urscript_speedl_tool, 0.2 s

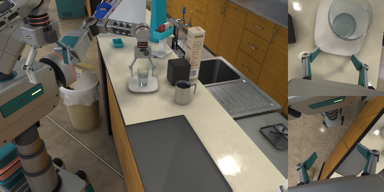R -324 439 745, 0 100 0, 49 0 87, 144. L -3 765 1273, 0 99 -17, -100 0 -4, 120. Camera 785, 0 59 81, 100 -1 0

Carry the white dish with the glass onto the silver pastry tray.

speedl(in_tool([0.000, 0.000, 0.000, 0.00, 0.00, 0.00]), a=5) # right
rq_move(0) # right
speedl(in_tool([0.155, -0.006, 0.027, -0.02, 0.01, 0.22]), a=5) # left
rq_move(43) # left
